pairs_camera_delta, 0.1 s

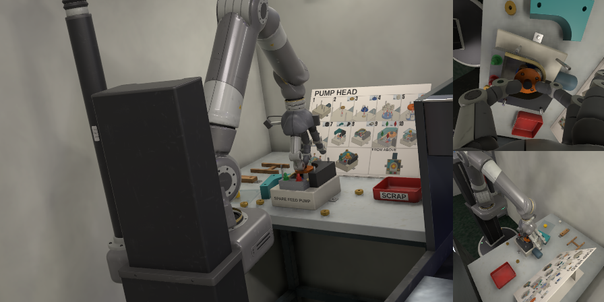R 230 44 1741, 16 96 24, 38 -28 88, 24, tips 0 -24 158, 30 124 157, 0 22 160, -30 122 160. Camera 597, -16 -96 -24

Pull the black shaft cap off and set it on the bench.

position x=+0 y=+0 z=+0 grip=-9 thumb thumb_x=+0 thumb_y=+5 thumb_z=+0 index index_x=+0 index_y=+0 index_z=+0 middle middle_x=+0 middle_y=-5 middle_z=+0 ring ring_x=+0 ring_y=+4 ring_z=-4
